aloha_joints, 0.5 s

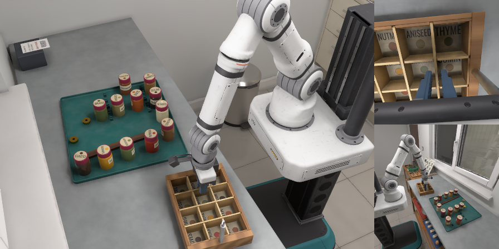R joints -21 30 129 0 20 23, 433 142 57, 0 0 -100, -5 -100 0, 16. Torso joints 537. Base. Camera 714 812 1071, -23 -66 -71, -95 32 0
[-0.363, 0.530, 2.256, 0.005, 0.356, 0.409, 0.15, 0.537, 0.000, 0.000, 0.000]

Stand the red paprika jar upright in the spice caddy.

[-0.191, 0.400, 2.156, -0.007, 0.586, 0.081, 0.51, 0.537, 0.000, 0.000, 0.000]
